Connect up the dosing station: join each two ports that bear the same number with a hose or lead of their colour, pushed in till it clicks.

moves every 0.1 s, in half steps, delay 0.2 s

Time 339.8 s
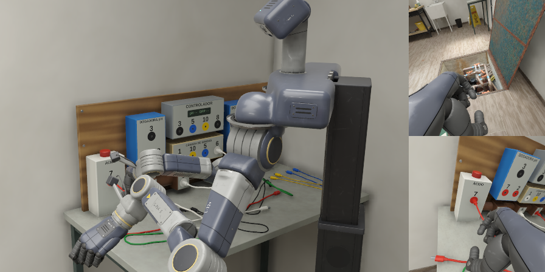C515 R434652626457589516491478597013t517527606i517567607m506543574r490540566l479539559e518638635 L427659530467591527568502574012t517473606i517434608m507457574r490460566l479461560e498628468

R487524500492488503500
R474544499486478504500
R464560499479470506500
R459576499476466506500
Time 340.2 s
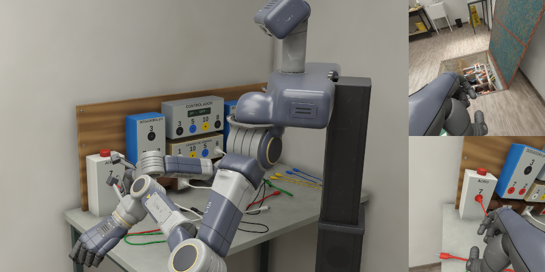C515 R431658625455589507482483597013t517527606i517567607m506543574r490540566l479539559e522640636 L427659530467591527568502574012t517473606i517434608m507457574r490460566l479461560e498628468

R456582499476468506500
R465576501482474506500
R475566505487482502500
R486548507
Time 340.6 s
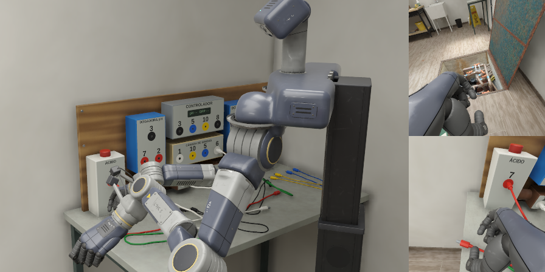C515 R421675624453586483461497592013t517527606i517567607m506543574r490540566l479539559e529643637 L427659530467591527568502574012t517473606i517434608m507457574r490460566l479461560e498628468

R495530506
R500514503
Re499498507
hold
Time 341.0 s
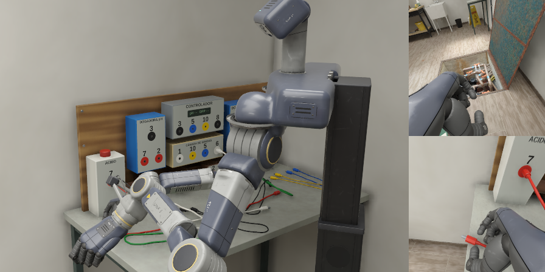C515 R419682625454586479458500591013t517527606i517567607m506543574r490540566l479539559e529643637 L427659530467591527567502574012t517473606i517434608m507457574r490460566l479461560e498628468

hold
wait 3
R501496498
hold
R502498501
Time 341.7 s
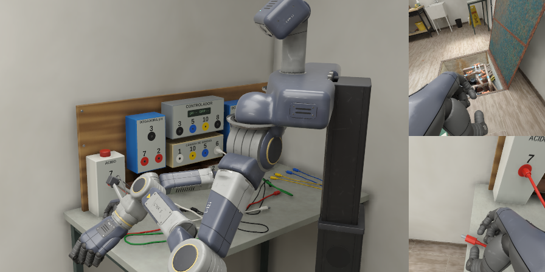C515 R419682625453586479458500591013t517527606i517567607m506543574r490540566l479539559e529643638 L427659530467591527568502574012t517473606i517434608m507457574r490460566l479461560e498628468

hold
hold
R496508505499502502500
R489518507499504502500
R482530511500506500500
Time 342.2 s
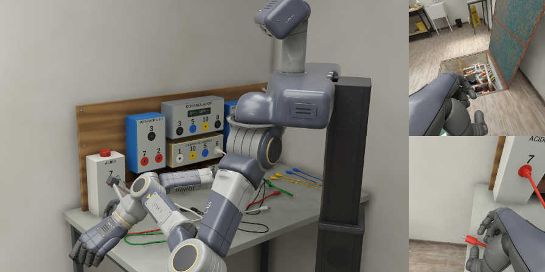C515 R419683625453586479459500591013t517527606i517567607m506543574r490540566l479539559e528643638 L427659530467591527568502574012t517473606i517434608m507457574r490460566l479461560e498628468

R477538515500508500500
R482540511500506500500
R492536506500504500500t500503500i500496500
R500526503
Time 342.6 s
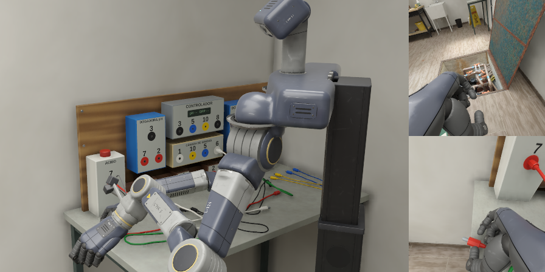C515 R414691627452586481463500593013t517527606i517567607m506543574r490540566l479539559e524641636 L427659530467591527567502574012t517473606i517434608m507457574r490460566l479461560e498628468

R502516501t500503500i500495500
R502508501t500503500i500495500
Ri500495500
Rt500497500i501495500
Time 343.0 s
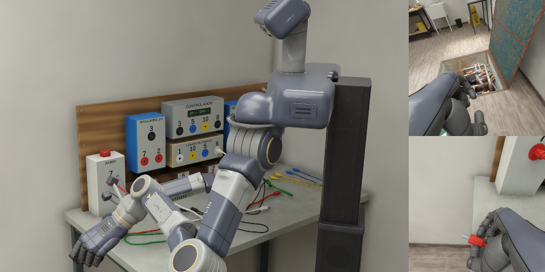C515 R413695628452586481464500593007t517531607i518562608m506543574r490540566l479539559e523641635 L427659530467591527568502574012t517473606i517434608m507457574r490460566l479461560e498628468

Ri501495500
Rt501505497i501495497r500500499
Rt502519491i503485490m500500498r500500497l500500498
Rt503529483i505478482m500500497
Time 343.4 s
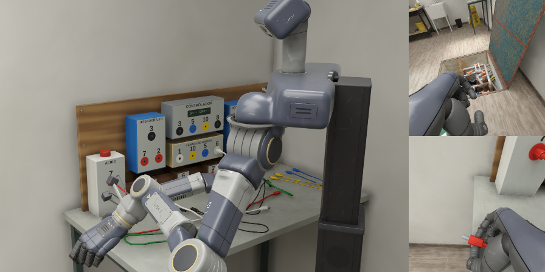C515 R413695628452586481464500593006t517529606i519557608m506543574r490540566l479539559e522641635 L427659530467591527568502574012t517473606i517434608m507457574r490460566l479461560e498628468

Rt504530480i506476480m500500497r500500497l501500497
Rt503526484i505478484m500500497r500500497
Rt503522487i504480487m500500497r500500497l501501498
Rt503519489i504482489m500500497r500500497l501501498
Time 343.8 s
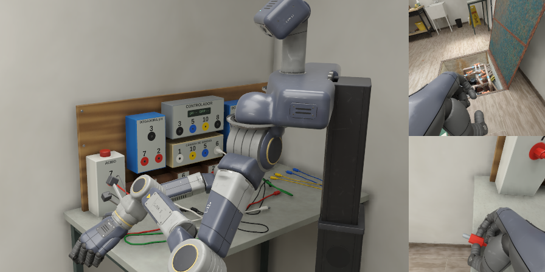C515 R413695628452586481464500593002t518534605i519557607m506544570r490540563l479539556e522641635 L427659530467591527567502574012t517473606i517434608m507457574r490460566l479461560e498628468

R503500503t502515492i503485491m500500497r500500497l500500498
Rt501513493i502486492m500500497l500500498
Ri503486492m500500497r500501497l500500498
Rt502516490i503483489m500500497l500501498
